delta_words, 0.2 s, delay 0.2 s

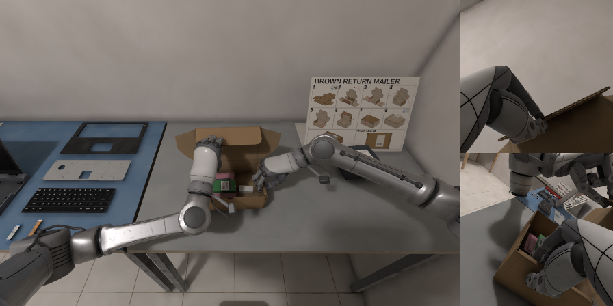R 113 595 397, -26 96 -1, -96 -26 -5, 5, tips 17 39 134, 26 60 135, 6 60 136, -12 46 60. L -30 434 451, 20 29 94, 1 96 -30, 0, tips 17 -40 134, 18 -56 136, 7 -48 68, -11 -46 60. Base. Head 0 47. Camera 660, 0 73 68, 100 0 0

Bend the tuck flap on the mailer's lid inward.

R down 4 tipaway 0 close 5t498518493i498491497m500490495r500500500 L left 1 down 7 near 1 tipaway 1t500501500i500499500m500500500r500501501 B500500500
